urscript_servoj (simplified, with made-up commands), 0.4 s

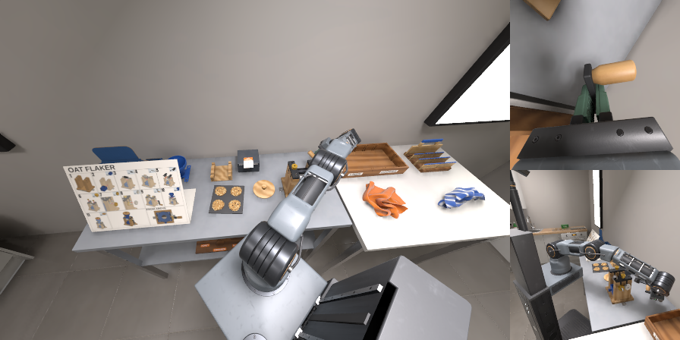R joints 83 75 36 36 78 -18, 238 -605 90, 56 16 -82, 79 19 58, 8. Torso joints 577. Base. Head -44 49. Camera -5 112 742, 47 -46 -76, -70 -72 0
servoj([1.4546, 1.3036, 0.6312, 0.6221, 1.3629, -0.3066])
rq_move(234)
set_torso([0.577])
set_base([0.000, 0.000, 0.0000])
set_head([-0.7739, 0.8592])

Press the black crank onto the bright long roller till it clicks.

servoj([1.5868, 1.1644, 0.9548, 0.9202, 1.3143, -0.0200])
rq_move(255)
